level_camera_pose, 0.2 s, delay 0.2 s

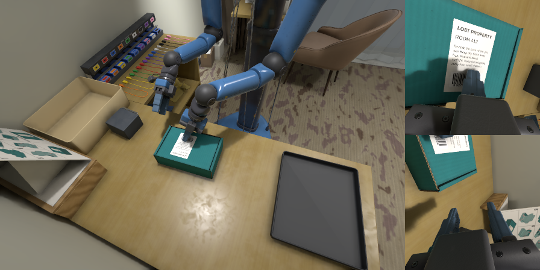R -229 570 548, -28 53 -80, -17 -85 -50, 50. L -120 633 447, -44 89 -14, -87 -38 31, 0. Base. Camera 1543, -6 81 58, 100 8 0
R443643387472553420483415450050 L470658362456589486413462531000 B500500500

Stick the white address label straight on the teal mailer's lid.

L473652362458589482412464531020
